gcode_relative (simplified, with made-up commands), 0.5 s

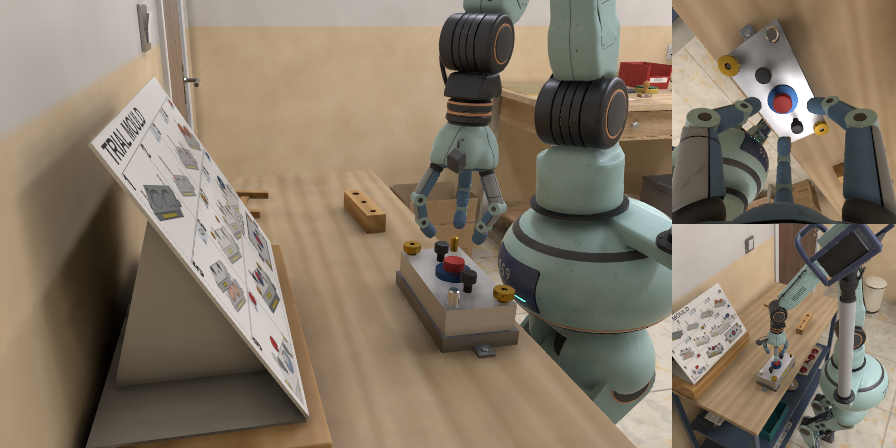R 257 171 137, 4 3 -100, 51 -86 -1, 59, tips 0 -38 146, 32 19 146, -33 19 146. Base. Camera 562 871 428, -17 -92 -36, -98 18 0

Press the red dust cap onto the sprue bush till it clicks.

G91 G1 X26.9 Y16.4 Z71.7 A10.2 B-10.5 C-0.9 S59.8
